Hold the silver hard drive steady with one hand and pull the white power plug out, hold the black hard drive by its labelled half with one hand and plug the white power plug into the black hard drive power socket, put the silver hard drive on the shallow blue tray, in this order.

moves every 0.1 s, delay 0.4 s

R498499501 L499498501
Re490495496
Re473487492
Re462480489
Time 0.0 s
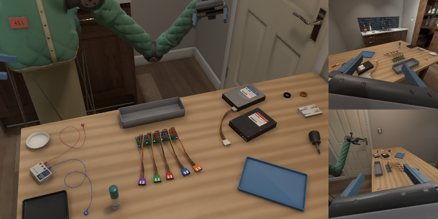C542 R387635446597520512516482403110e281736457 L544646535488516402405528516110e484735628

Re461478489
Re461475489
Re463474490
R499498500e464473490
Re466472491
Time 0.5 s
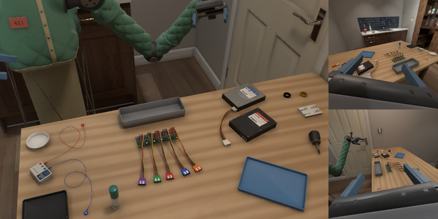C542 R387635446597520512516482403110e270731455 L544646535488516402405528516110e484735628

Re467471492
R498499501e469470492
Re471470492
Re472468493
Re474467494
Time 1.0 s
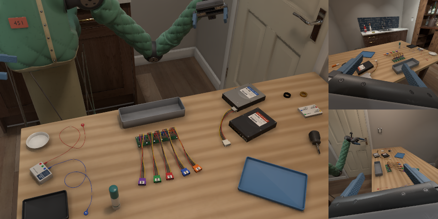C542 R387635446597520512516482403110e249716449 L545646535488516402405528516110e484735628

Re476468494
Re478469494
Re480468495
Re481468496
Re483468496
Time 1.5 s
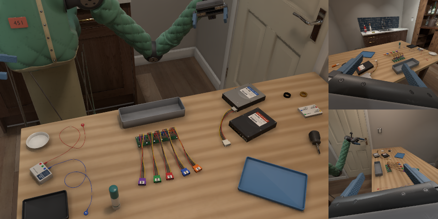C542 R387635446597520512516482403110e233698445 L545646535488516402405528516110e484735628

Re485470496
Re487471497
Re488472497
Re491472497
Re491475498
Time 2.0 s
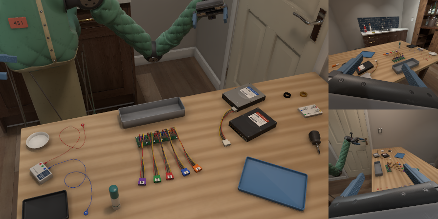C542 R387635446597520512516482403110e221681443 L544646535488516402405528516110e484735628

Re492475498
Re493476498
Re495478498
hold
hold
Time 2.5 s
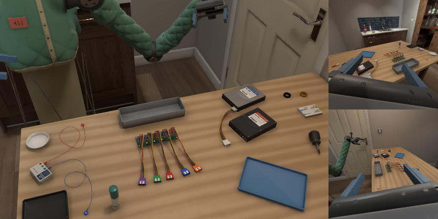C542 R387635446597520512516482403110e215665441 L544646535488516402405528516110e484735628

R500500501 L499499500
R508502502500499501500 L500501499501501500500
R518505504500499502492 L502503498501502500500
R532509507500498503500 L506507496502504500500
R543512510500497504493e552518464 L509510495504506500500
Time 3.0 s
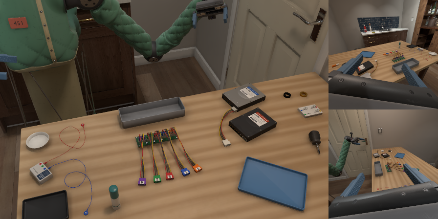C542 R387635446597520512516482403110e212656441 L544646535488516402405528516110e484735628

R549514511500497505500e561518463 L511512493505507499500
R550514511500498505494e563517466 L512514492505508499500
R549515512500497505500 L513515492505508500500
R550515512500497505493 L514515492506509500500
R548514511500497505500 L513515491506509499500
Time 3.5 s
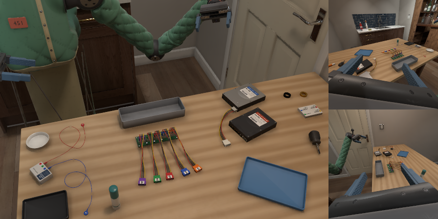C542 R400639448596524515520483403096e228662429 L547649533482520404406527523110e487733629

R549514511500497505494e562508482 L513516491506509499500
R550514511500497505500e563506485 L514516491507509499500
R550515511500497505494e561505488 L515516491507509499500
R550515511500497505500e560504491 L514516491506509500500
R549514510499498505493e558502494 L514515492506508500500
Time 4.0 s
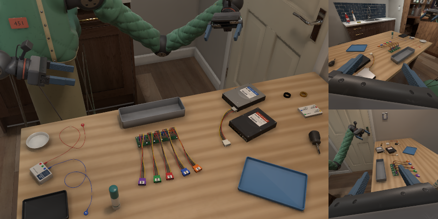C542 R432649454591534522528486405077e263671414 L556659527465531411413524543110e497726629

R549514511500498504500e559501497 L513515492506508499500
R549515511500497505494 L513515492506509499500
R548514510500497505500 L513514493506509499500e525471503
R550514510500497505494 L512513493507509499500e527461510
R549515511500497505500 L511514494507509499500e525464505
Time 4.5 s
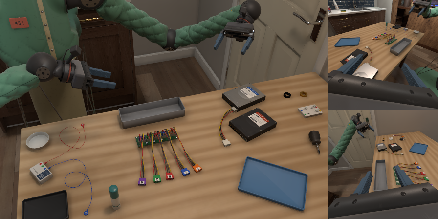C542 R458657459587542526534489407064e296673408 L564668522452540422421519558110e507717629

R550514511500497505493 L511513494506509499500e525463502
R549515510500497504500 L511513494506508500500e525459503
R549516510500497504500 L512514494505508500500e526456502
R548517509500498504500 L514516492504506499500e522467494
R549517510500498504500 L516519490503504499500e519477486
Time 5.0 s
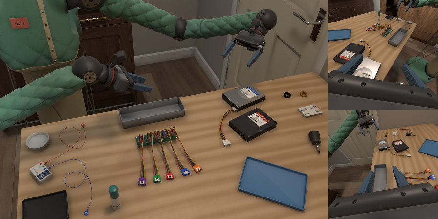C542 R489667465580551532541493409045e326672409 L572678517439550438434511574110e520701631

R549518510499499503500 L516521490502503499500
R548519510499499502497 L516521491503503499500
R547519509500499502500 L514520492503504499500
R546519508500499502500 L512519492502504499500
R545520509500499502500 L510517494502503500500
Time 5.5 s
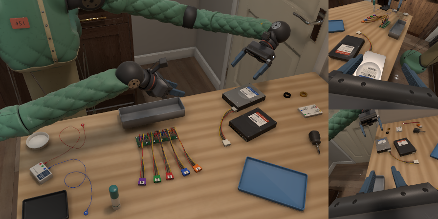C542 R517678471573557537547497412045e354670416 L581689512432554450444505582110e531684630

R541518508 L508512496502502500500
R529512506500500501500 L505507497501501499500
R518507504 L502503498501501499500
R507502501499500500500 L499501500
L498499500
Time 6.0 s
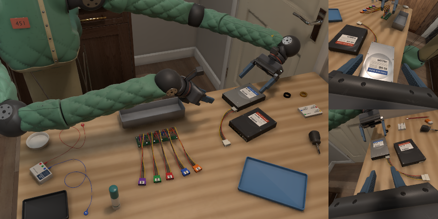C542 R544690476569561539549500413042e379670430 L589700508429556458449501586110e537677622

hold
L499498501
hold
hold
hold
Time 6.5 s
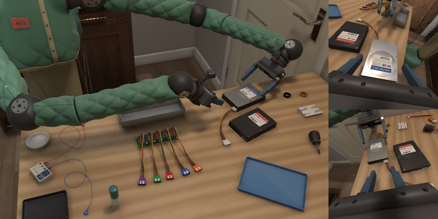C542 R551693477568562539550500413042e388670437 L590703507429557460451500587110e539675619

hold
L497497501
R497497500 L496496502
R497496501
hold
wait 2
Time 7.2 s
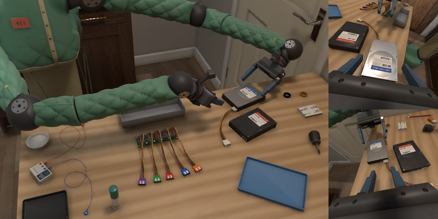C542 R551693477568562539550500413042e388670437 L590702507429557459450500587110e539675619

L496503500
L493509498
L492513497
L492514497
L493513498
L494509498
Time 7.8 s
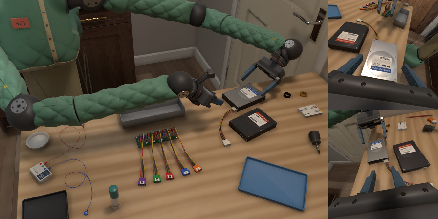C542 R551693477568562539550500413042e388670436 L590703507429557459450500587110e539675619

L496504499
hold
hold
L498498502500500500460
L499498502500500500460
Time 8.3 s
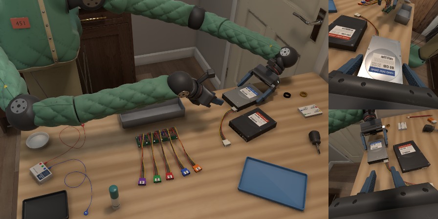C542 R551693477568562539550500413042e388670436 L587711505429557459451500587110e537679619

L499498501500500500460
L498498501500500500460
L498498501500500500490
L498498501500500500490
L498498501500500500490
hold
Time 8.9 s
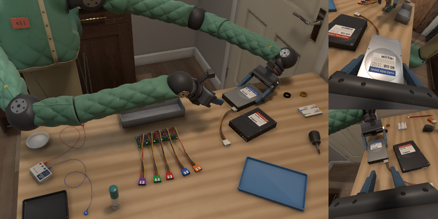C542 R551693477568562539550500413042e388670436 L587711505429557460451500587101e537679619

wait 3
L498489501
L497480500500500499500
L492471498502500496500
L486468497504500493500
L481469496506500489500
L478473494507500487500
L476473492508500486500
L476474492508500486500
L477474493507501486500
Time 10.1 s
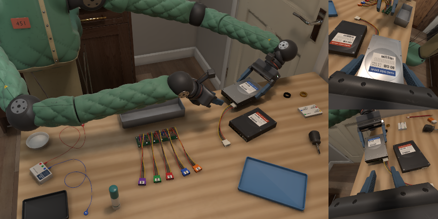C542 R551693477568562539550500413042e388670436 L584702503433564462450500587102e539674622

L480477494506501488500
L485482496505500492500
L490487498503500495500
L494492500501500498500
L497494500
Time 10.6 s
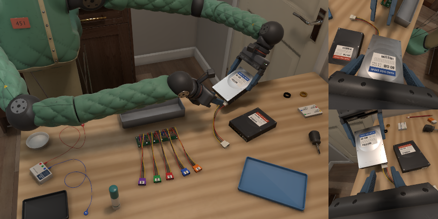C542 R551693477568562539550500413042e388670436 L572690499454585473450501587102e540664625

L498496501500500500500
L498496501
hold
hold
hold
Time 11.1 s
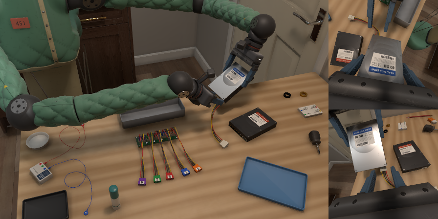C542 R551693477568562539550500413042e388670436 L568685498463590478450500587102e542660625

R500502502
R502505503
R503507503
R504507503
R503506503
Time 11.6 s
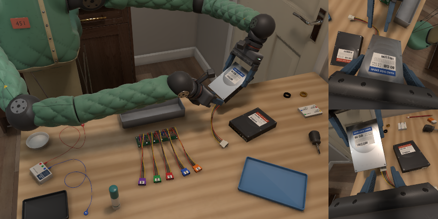C542 R551693477568562539550500413042e388670436 L568685498463591479450500587102e542660625

R502505504
R502505503
R502504503
hold
hold
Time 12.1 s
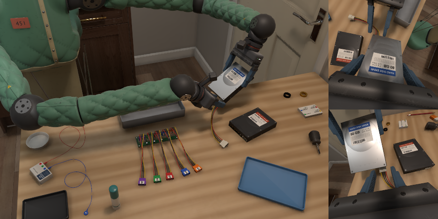C542 R553697478568562539550500413042e390672439 L568685498463591479450500587102e542660625

R498498500500500500460
hold
hold
hold
hold
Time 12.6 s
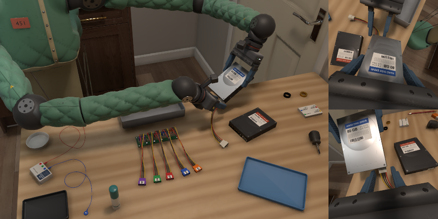C542 R554699479568562539550500413042e391673440 L568685498463591479450500587102e542660625

hold
R498499500
R496500498 L499496501500500500500
R495502497499500501500 L500495501
R494503496 L501494501500499499500
R493504495
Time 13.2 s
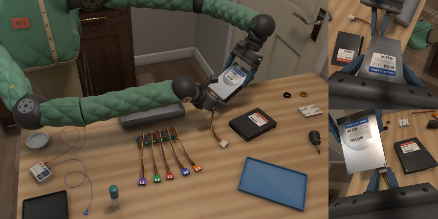C542 R554700479568562539550500413022e391673440 L568685498463591478450501587102e542660625

R492505494498501502500 L502492502499498498500
R491505493 L504490502
R490505493
R489507492499500503500
R489507492 L505491503
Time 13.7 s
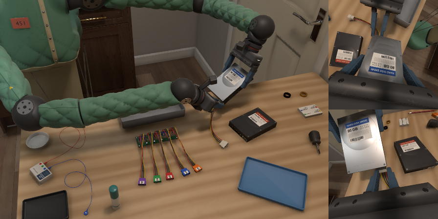C542 R553700479569561539550500413022e390674440 L567686497463591479451500587102e542659625

R491503495499500501500 L502492502499499500500
R495498501500500499500 L497498502
R497495502501500498500 L496498501500501501500
R498493502501500498500 L496498501500501501500
L498497501500501501500
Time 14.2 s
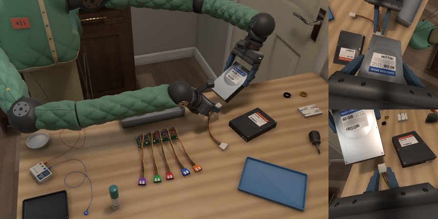C542 R550703476567563538549500413022e387674438 L569684497465591478449502586102e542660625

R499497501
L498496501
hold
L499497501500500501500
L502500502499500503500
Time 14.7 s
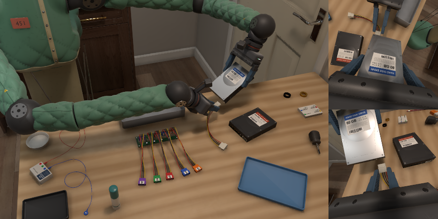C542 R549702476569562539549500413022e386675437 L568685498464591479450500587102e542660625

L505504504497500505500
L509509506495500508500
L514514507493500511500
L517518508492500514500
L518518508492500514500
L518518509491500514500
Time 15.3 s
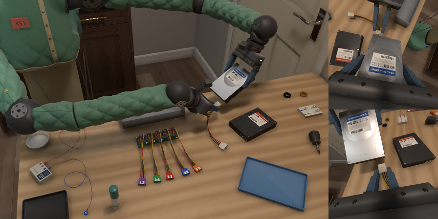C542 R549702476569562539549500413022e386675437 L570687498460589477450500587102e541661625

L518518509491500514500
L515517508492500514500
L513516507493500512500
L508517505496500507500
L504518503
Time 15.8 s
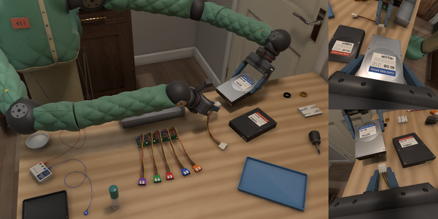C542 R549702476569562539549500413022e386675437 L580697502440572466451500587102e539670624

L501513502
L499506502
hold
hold
L498497501
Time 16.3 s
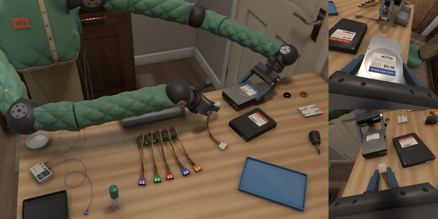C542 R549702476569562539549500413022e386675437 L587709505429557460451500587102e538677620

hold
L498498501500500500510
hold
hold
hold
R499498500 L498497501
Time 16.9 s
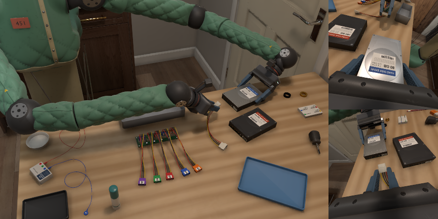C542 R549702476569562539549500413022e386675437 L587711505429557460451500587102e538678619

R498498494 L500490502
R498498486 L503482503
R497498475 L504474500
R497498468500499500500 L504472493e510485487
R497498467 L503480482500499499500e514478482
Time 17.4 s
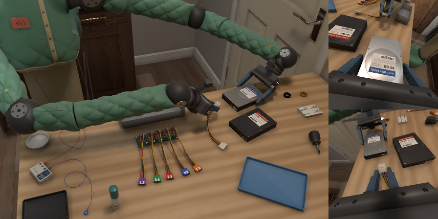C542 R549702476569562539550500413022e386675437 L587711505429557460451500587110e538677619

R498499470 L501491473e515476477
R498499471500500500500 L500497470501499499500e514480473
R498499472 L501499470501499498500e509497469
R497498474 L501499471500498498500
R497497474500500500500 L500498470500498498500
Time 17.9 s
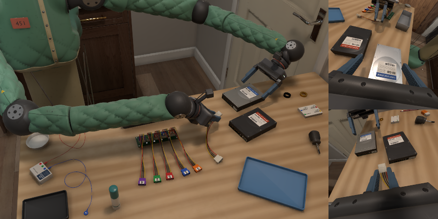C542 R549702463568562540550500414022e384675435 L589700501429558459450500587110e542669617

R497498473 L500499466
R498499471500499500500 L500501461500499498500
R498499473 L499505465
R498498482 L499506477501499499500
R498497490500500500500 L499504488
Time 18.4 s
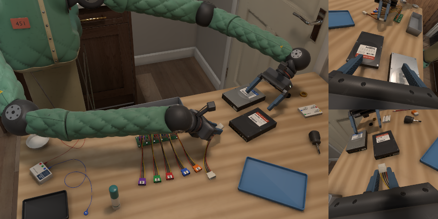C542 R548702446568562540551501414022e384674435 L591701482432560459448500586110e546666604

R498497496 L499500497
hold
L499498501
hold
L499499501
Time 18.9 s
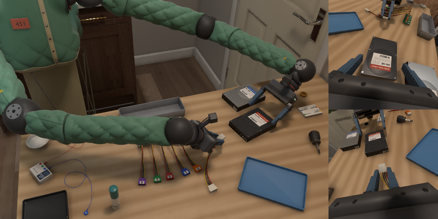C542 R548703435567562541552501414022e385672435 L591703468433562459448500585110e546674588

R498498500
hold
hold
L499497502
R499498501
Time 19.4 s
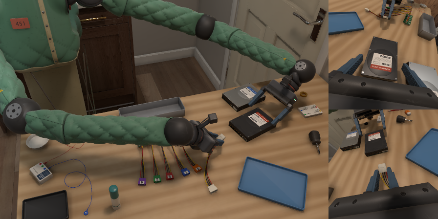C542 R548703434567562541552501414022e385672435 L591704467433562459448500585110e546674588

hold
hold
L499498502
L499499501
L497503500
L494507498
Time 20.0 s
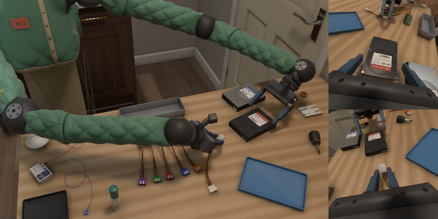C542 R548703434567562541552501414022e385672435 L591704468433562459447500585110e546674588

L493511496
L493514496
L493512497
L494508498
L497502499499500499500
L498499501
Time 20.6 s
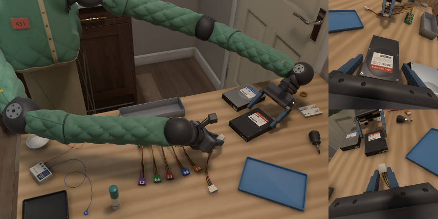C542 R548703434567562541552501414022e385672435 L590707466433562459447500585110e545676587

hold
L499498501500500500460
L499497501500500500460
L499498501500500500460
L499498501500500500490
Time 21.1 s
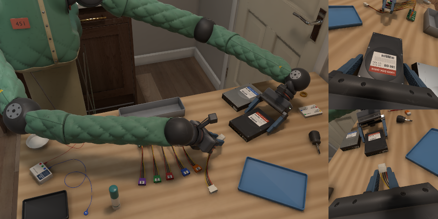C542 R548703434567562541552501414022e385672435 L588712465433562458448501585110e545678587

L499498501500500500490
L499498501500500500490
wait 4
L498489501
L497480501
L492471499502500496500
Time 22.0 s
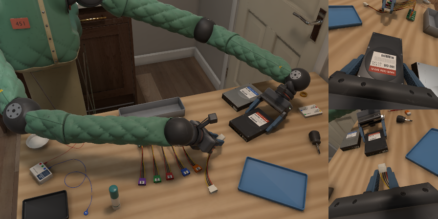C542 R548703434567562541552501414022e385672435 L588712465433562459448501585102e545678587

L485468497504500493500
L479468494506500489500
L475472492508500486500
L473473491509500485500
L473472492509500486500
L475474492508500487500
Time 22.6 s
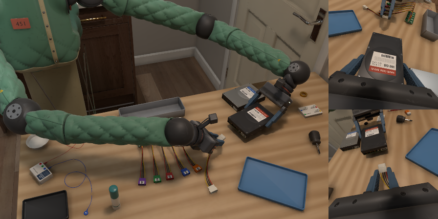C542 R548703434567562541552501414022e385672435 L585703464437568461448500585102e546672590

L477475493507499488500
L483481495505499492500
L489486497503500495500
L494492499
L497495500
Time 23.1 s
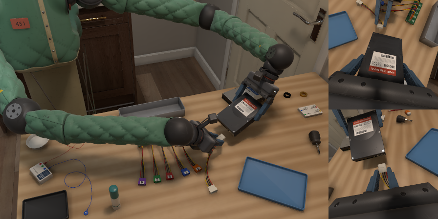C542 R548703434567562541552501414022e385672435 L571690459460588475448500585102e550662590

hold
R498497501 L498496501
R498497501
hold
hold
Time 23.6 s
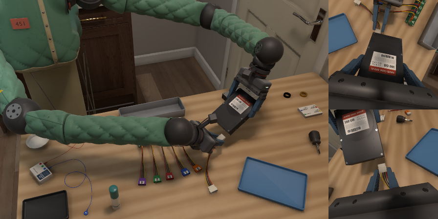C542 R548703434567562541552501414022e385672435 L566685457468593480447500585102e550661587

hold
hold
L499497500
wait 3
R501496503
R504494505500500501500
R504494505
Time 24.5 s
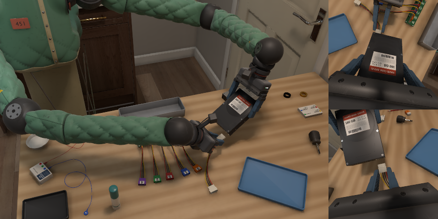C542 R548703434567562541552501414022e385672435 L566686456468593480447500585102e550661587

R503495503
R501496502 L499496501
R500496502
R500496502500500499500 L498496501
R500495502
R501495503501500498500 L497498500499501501500
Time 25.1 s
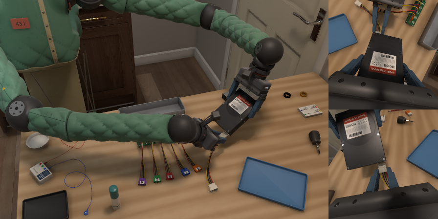C542 R550702436566562541552502415022e388670436 L566686456468593480447500585102e550661587

R502494504 L497499500500502501500
R503494505502500497500 L495500500500502502500
R504492506502499495500 L493502499500503503500
R505491508502499495500 L491503499
R506490509503500495500 L491504499501504503500
